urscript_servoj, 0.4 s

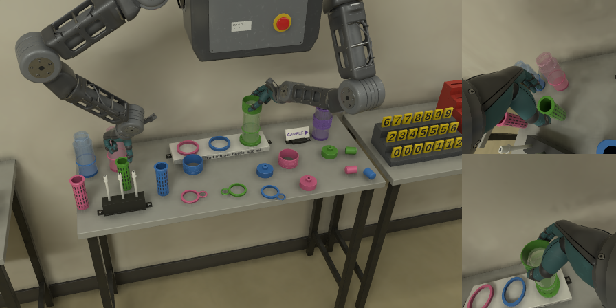R joints -38 9 -11 106 19 -12 37, 325 -121 198, 29 64 -71, 92 -40 1, 68, tips 15 6 124, 23 88 125, 6 89 125, -10 42 56. L joints -20 68 -60 113 -28 -64 132, 177 379 153, 0 0 -100, -80 -61 0, 66, tips 15 -6 125, 24 -87 126, 6 -87 125, -10 -40 66. Torso joints 738. Base. Camera -1210 346 1213, 76 -19 -62, -23 -97 1
servoj([-0.6596, 0.1562, -0.1995, 1.8517, 0.3365, -0.2153, 0.6398]) # right
rq_move(74) # right
set_thumb([0.015, 0.006, 0.124]) # right
set_index([0.023, 0.088, 0.125]) # right
set_middle([0.006, 0.089, 0.125]) # right
set_ring([-0.010, 0.042, 0.056]) # right
servoj([-0.3531, 1.1891, -1.0410, 1.9776, -0.4893, -1.1127, 2.3077]) # left
rq_move(80) # left
set_thumb([0.015, -0.006, 0.125]) # left
set_index([0.024, -0.087, 0.126]) # left
set_middle([0.006, -0.087, 0.125]) # left
set_ring([-0.010, -0.040, 0.066]) # left
set_torso([0.738])
set_base([0.000, 0.000, 0.0000])

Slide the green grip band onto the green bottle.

servoj([-0.6409, 0.1624, -0.2099, 1.8062, 0.3445, -0.1853, 0.6391]) # right
rq_move(113) # right
set_thumb([0.016, 0.025, 0.123]) # right
set_index([0.023, 0.079, 0.125]) # right
set_middle([0.006, 0.078, 0.124]) # right
set_thumb([0.015, -0.007, 0.125]) # left
set_index([0.024, -0.088, 0.126]) # left
set_ring([-0.010, -0.040, 0.065]) # left
set_base([0.000, 0.000, -0.0003])
